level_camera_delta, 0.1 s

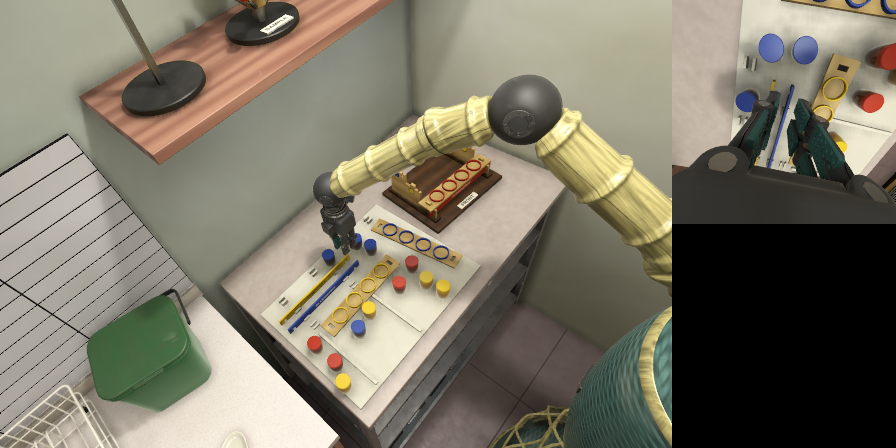R -137 986 721, 1 100 0, 70 -1 -72, 22. Base. Camera 1123, -13 77 62, 99 16 0

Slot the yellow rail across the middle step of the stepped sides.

R454505468500499501500 B500500500
